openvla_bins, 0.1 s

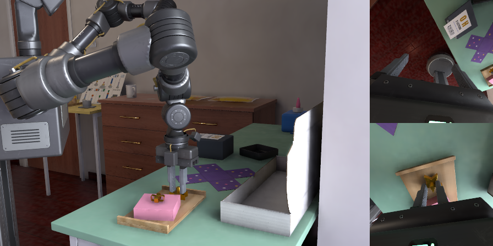R -20 182 1060, 2 98 19, 89 7 -45, 22. L -43 -183 1557, 2 98 19, 23 18 -96, 110. Base. Camera 413, -2 -98 -19

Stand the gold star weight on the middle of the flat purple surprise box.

128 128 128 128 128 128 39 128 128 128 128 128 128 255 128 128 128
